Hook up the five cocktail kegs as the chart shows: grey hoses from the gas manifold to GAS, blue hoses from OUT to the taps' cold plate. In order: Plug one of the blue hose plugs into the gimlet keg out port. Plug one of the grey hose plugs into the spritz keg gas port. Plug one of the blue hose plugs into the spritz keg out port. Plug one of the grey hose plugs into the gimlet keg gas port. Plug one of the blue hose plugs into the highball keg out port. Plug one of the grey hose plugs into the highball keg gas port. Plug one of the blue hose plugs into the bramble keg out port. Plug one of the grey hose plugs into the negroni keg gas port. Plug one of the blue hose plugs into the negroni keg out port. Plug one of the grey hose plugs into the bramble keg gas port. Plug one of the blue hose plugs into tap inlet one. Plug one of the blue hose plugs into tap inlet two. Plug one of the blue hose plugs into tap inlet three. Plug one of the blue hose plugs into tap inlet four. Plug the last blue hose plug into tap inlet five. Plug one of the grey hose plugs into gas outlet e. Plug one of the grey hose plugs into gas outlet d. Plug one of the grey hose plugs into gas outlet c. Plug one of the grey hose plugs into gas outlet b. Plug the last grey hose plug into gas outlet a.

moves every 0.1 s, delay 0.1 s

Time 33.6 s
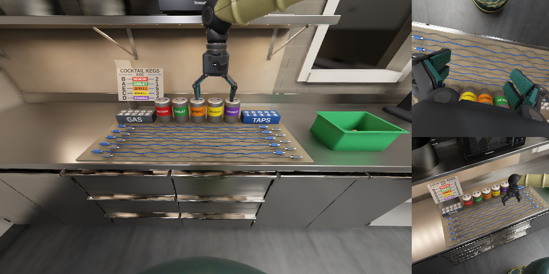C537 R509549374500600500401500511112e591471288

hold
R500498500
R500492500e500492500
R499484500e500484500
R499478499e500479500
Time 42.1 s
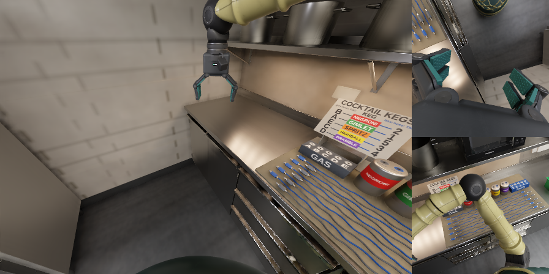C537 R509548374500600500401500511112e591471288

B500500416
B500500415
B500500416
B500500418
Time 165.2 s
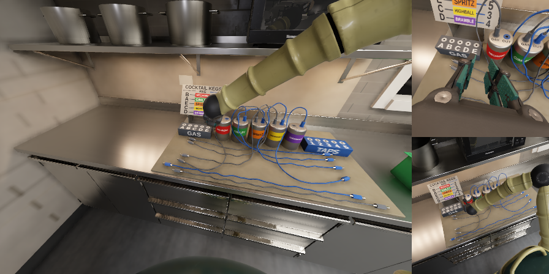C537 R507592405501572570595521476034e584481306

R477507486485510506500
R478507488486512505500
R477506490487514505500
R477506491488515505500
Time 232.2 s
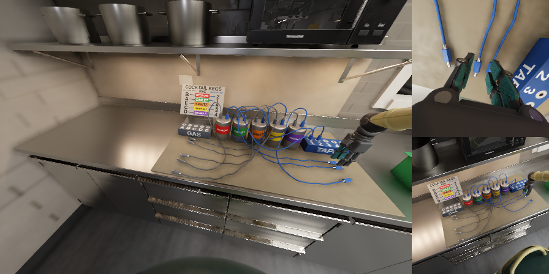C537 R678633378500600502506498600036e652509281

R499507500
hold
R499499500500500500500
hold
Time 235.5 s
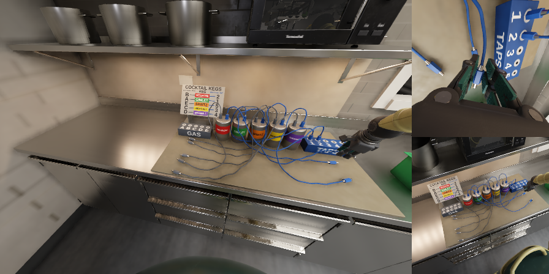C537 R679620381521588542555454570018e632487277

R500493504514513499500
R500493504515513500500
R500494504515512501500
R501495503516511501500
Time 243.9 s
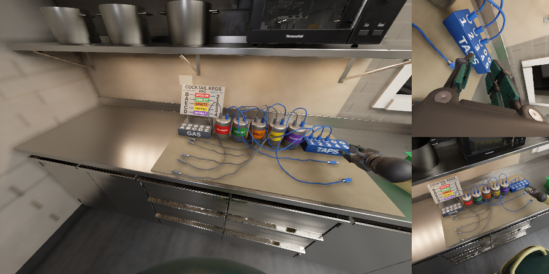C537 R679619376530548583569430515036e687592211

R497499492484492494500
R497500492484491495500
R497501492484490495500
R497500493484490496500
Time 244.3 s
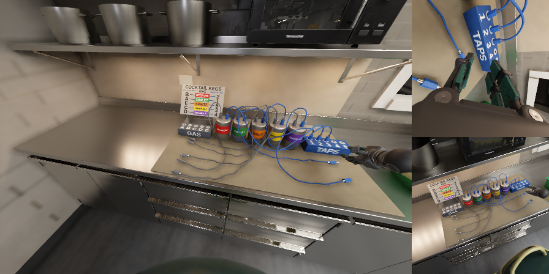C537 R678619372524564573560431541036e687589212

R497501493484490496500
R496501493485489496500
R497502492485488497500
R497501493485488497500
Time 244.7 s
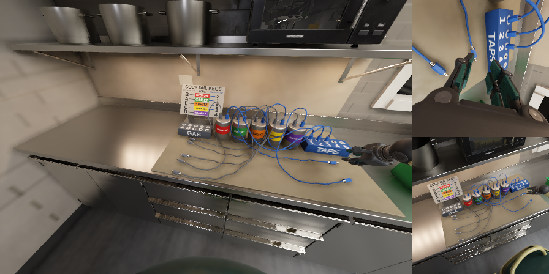C537 R677620369516578561547440564036e688585216

R497502493485488497500
R497503493486488498500
R496503493486487498500
R497503493486487498500
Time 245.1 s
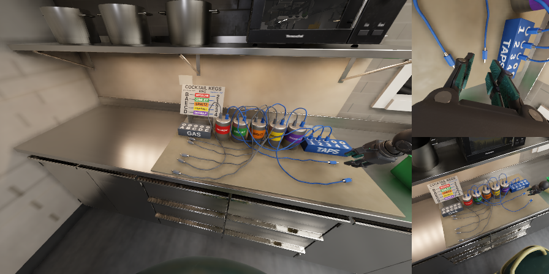C537 R676621366510588546531454583036e688579221

R497503494487486498500
R497505493487486498500
R497505493487486498500
R497506493488486498500
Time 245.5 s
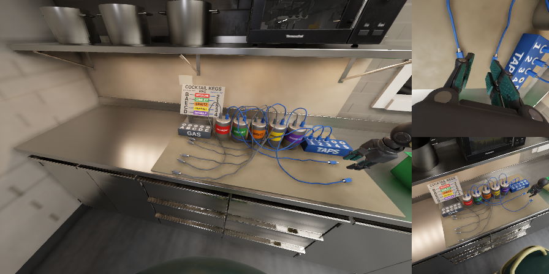C537 R675623363504595530511470595036e688574226

R497507493488485498500
R497509492488485499500
R496509493488485500500
R497511494490486500500
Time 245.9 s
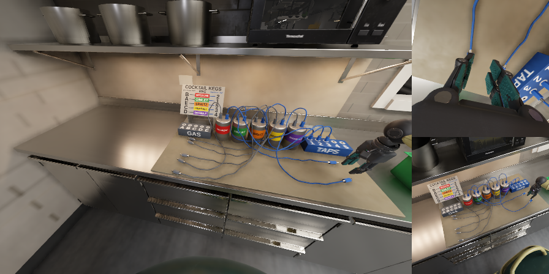C537 R674627359501599513489487598036e688569232

R498512495491487499500
R498514495492489500500
R498513497494491500500
R498513498496494500500
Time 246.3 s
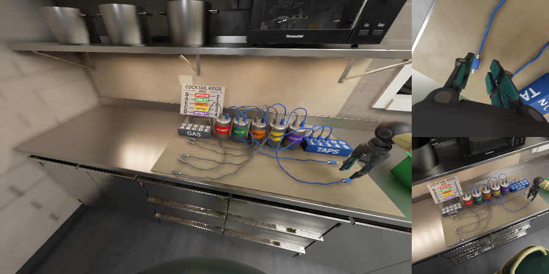C537 R673633358500600502472498596036e687565237

R499511498497497500500
R499505499499499500500
hold
R499499500
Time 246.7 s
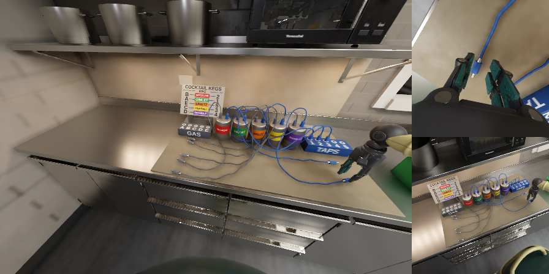C537 R673636357500600500469500595036e687565238

hold
R499499500500501500493
R498499498500505500500
R497501496500508500500
R497508496500507500500
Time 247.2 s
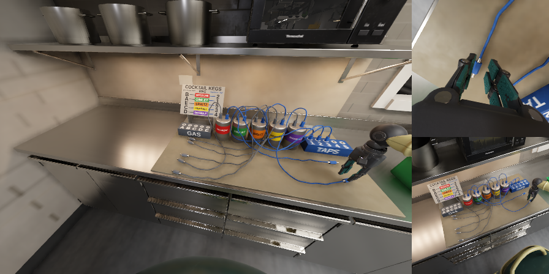C537 R673636357500600500474500596029e687566238

R498515498500504500500
R499516499
R499513499
R499509499
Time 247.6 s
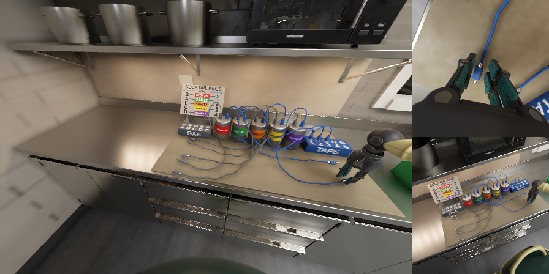C537 R672642356500600499479500598029e687567238

R499505499
hold
R499500501
R499499501500500500471
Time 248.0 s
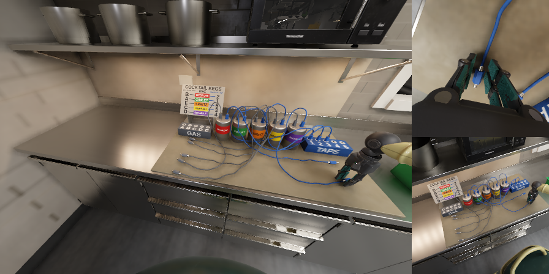C537 R672644356500600500479500598029e687567238

hold
hold
hold
hold
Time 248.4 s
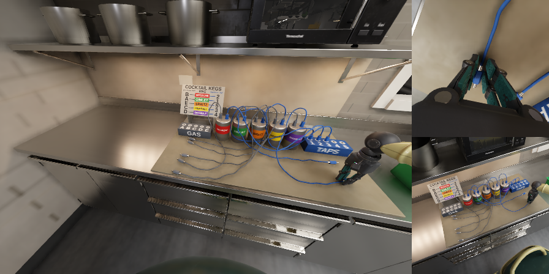C537 R672644356500600500479500598019e687567238

hold
R499490500502504499500
R500480501505508499500
R501474502508512499500
R501475503509514499500
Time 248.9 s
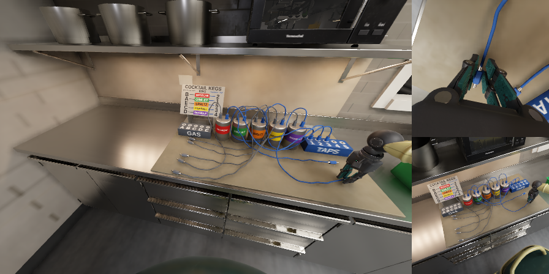C537 R673639356501600504487496599019e687569234

R501478504510515498500
R503481505510516498500
R503483505511516499500
R503485505511516499500
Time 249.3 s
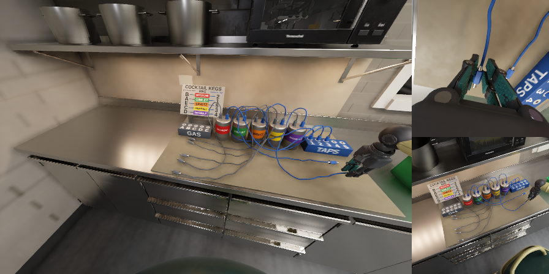C537 R674630358505598518509481598019e688573227

R503487504511516499500
R503488505512515499500
R503489506513515498500
R503490507513515498500
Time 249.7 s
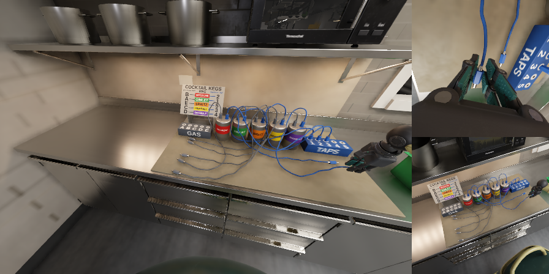C537 R675624360513594533531465588019e688578222

R502491507513514499500
R503492506513514499500
R504492506514513499500
R504492507515513498500
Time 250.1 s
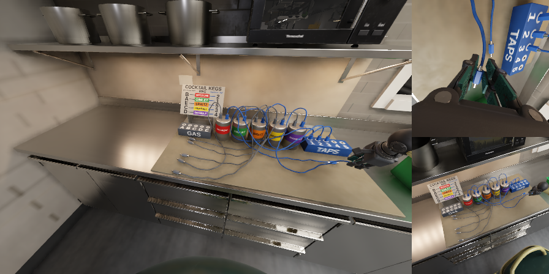C537 R677621363523586546548449571019e688582219

R503493506515512498500
R503494506515512498500
R504494507516511499500
R505494507517510499500
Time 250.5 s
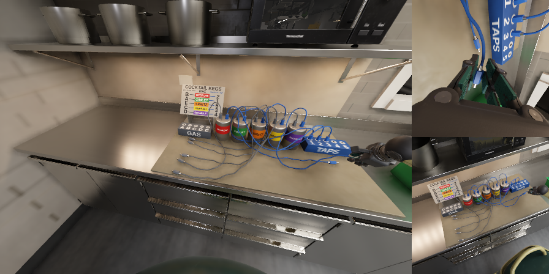C537 R679618366534573559558434549019e688585215

R504494507517509499500
R504494507517509499500
R504495508518508499500
R504495508518507499500
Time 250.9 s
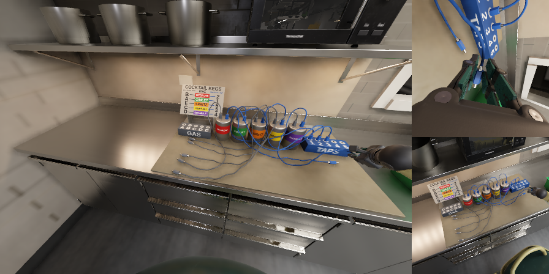C537 R681616370544557570562425522019e687588213

R504495508518506500500
R505494508519505501500
R505495508519503502500
R505495509519502502500
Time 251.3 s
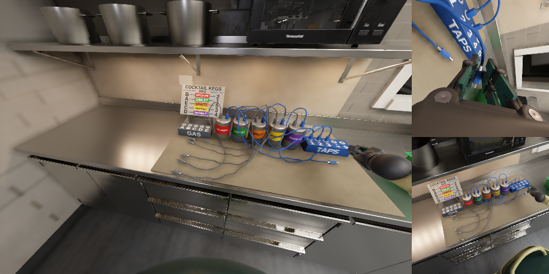C537 R684614373550537578564423496019e687590212

R505495510519501503500
R505495511519500505500
R505495511519498506500
R506496512518496508500
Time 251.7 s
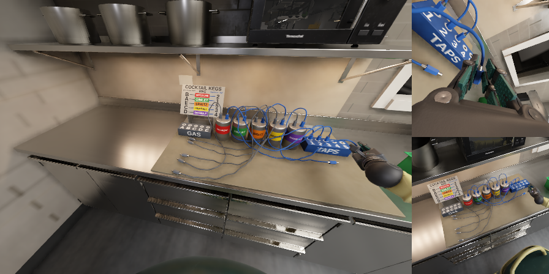C537 R686612378549517585568432475019e687591212

R507497513516495510500
R506497514514494511500
R506498515512493513500
R507498516511493514500
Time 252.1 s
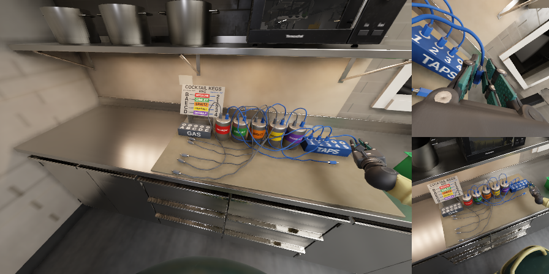C537 R689611384541504591580450467019e687589215

R507499518509492515500
R507499520508492516500
R507501524507493516500
R507503529505493517500
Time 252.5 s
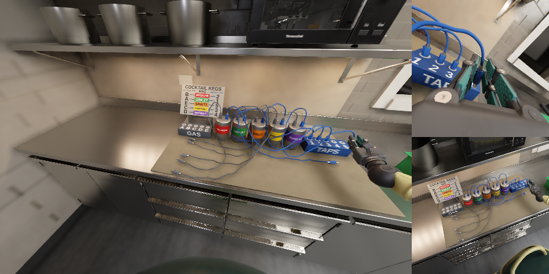C537 R693611392530499595592474471019e688579223

R507506534504493516500e498466542
R506509537503495514500e497477544
R503511535502496510500e495482545
R502513532501497508500e494486543
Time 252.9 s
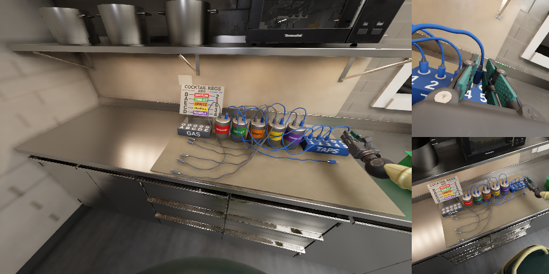C537 R695614406521499598598495479019e685567241

R502514524e495496532
R502506513
R500502504
hold
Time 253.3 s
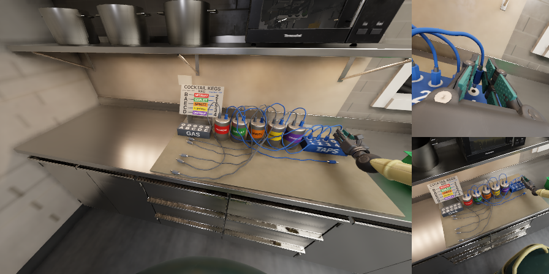C537 R696619415519500598598500481019e683565251

hold
hold
hold
R501500498
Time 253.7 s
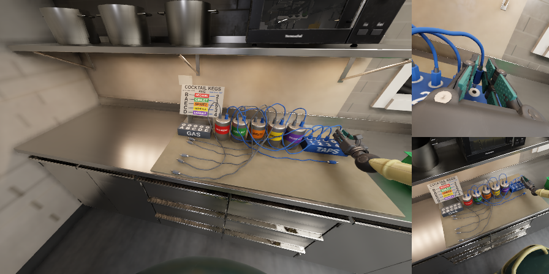C537 R697619415519500598598500481019e684565251

hold
R502502499
R503504500
R503506500
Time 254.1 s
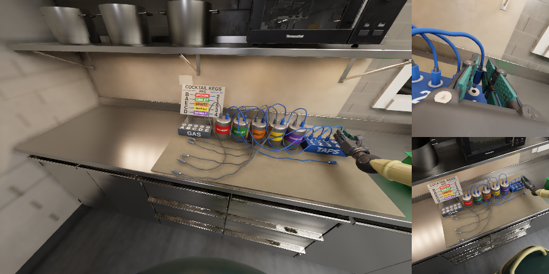C537 R698619415520500598598500480019e685565251

R501506500
R499505500
R498504500
R497505500
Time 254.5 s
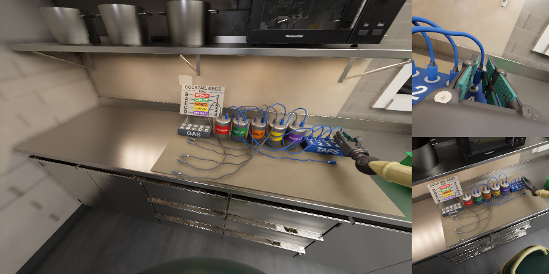C537 R699622415519499598598500481019e684566252

R497509501
R497512501499500501500
R498517501
R499522501
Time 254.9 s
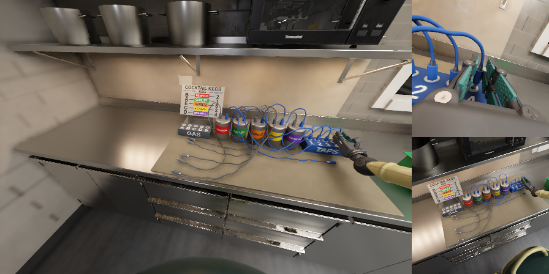C537 R699622416520497598598499480019e685566255

R499527501
R499527501
hold
hold
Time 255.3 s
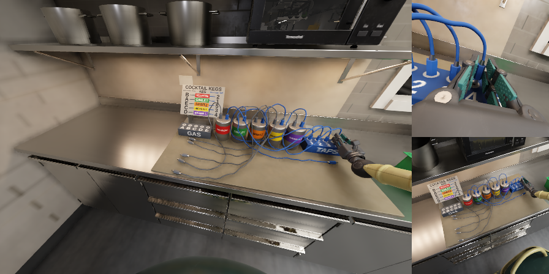C537 R700625416520495598598499479019e685567257

R498507500
R497498500
R495492498500499502500
R493489496504499500500
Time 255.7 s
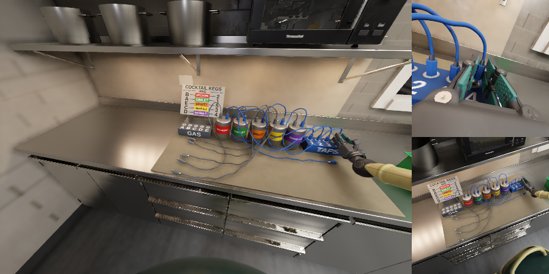C537 R699624415520499598598500480019e684567253

R496491495504500499500
hold
hold
hold
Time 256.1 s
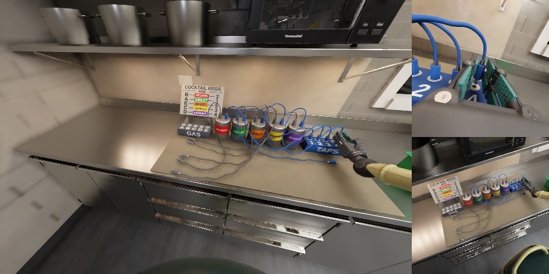C537 R697622414520495598598500480019e683567252

hold
hold
R497499501
R496499501
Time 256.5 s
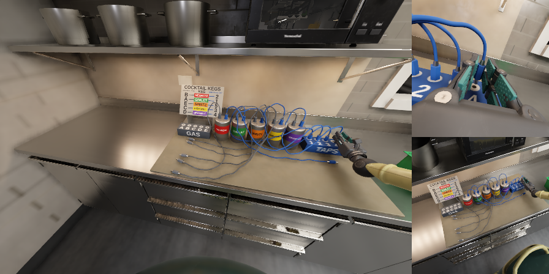C537 R696622414520495598598500480019e683567252

hold
R498499501
hold
R499500500
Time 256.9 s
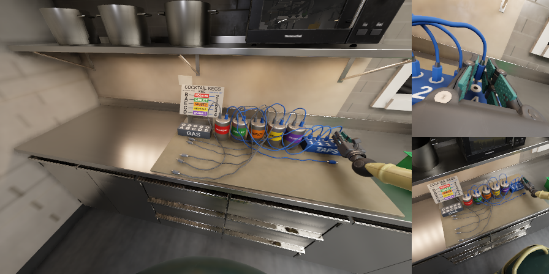C537 R696622415520495598598500480019e684567252

hold
R501502500498500500500
R503504503495500501500
R503506504494500502500
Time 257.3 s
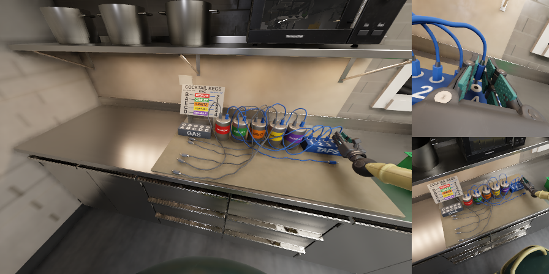C537 R698622415520498598598500480019e685566253

R502505502496500501500
R500504500
R499502499
R499501500
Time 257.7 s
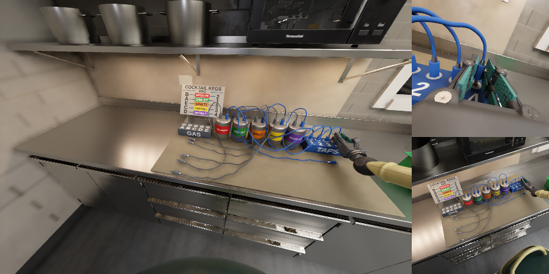C537 R698625416520501598598500480019e684566253

R498501500
R498501500
R498502500
R498504500
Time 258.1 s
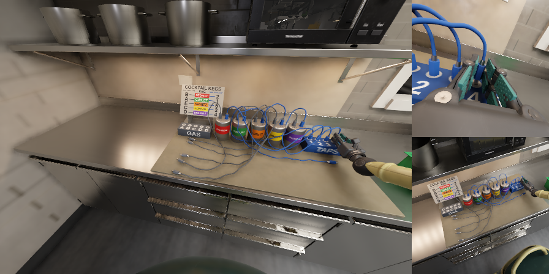C537 R698625416520501598598500480019e684566254

R498506500
R499506501
R499506501
hold
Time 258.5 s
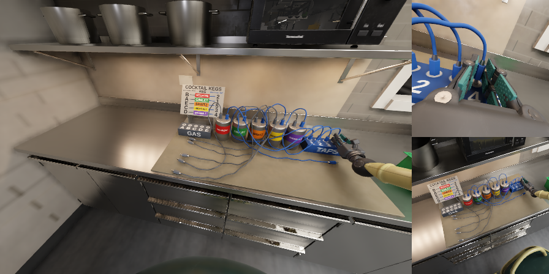C537 R699625416520500598598500480019e685566255

hold
R500506500
hold
R500507500
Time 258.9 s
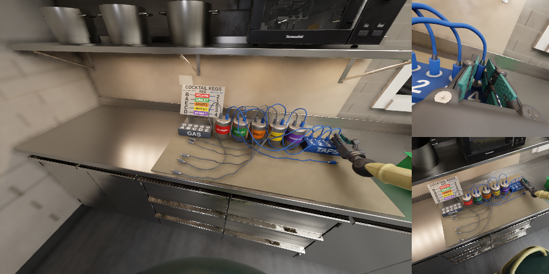C537 R699626415520500598598500480019e685567254

R499506500
hold
R500503499
R500502499499500501500
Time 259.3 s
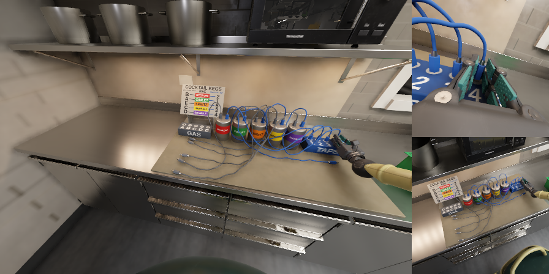C537 R699627415520501598598500480019e685567254

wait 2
R499505500498500500500
R499509501497500500500
R499512501496500501500
R500515501
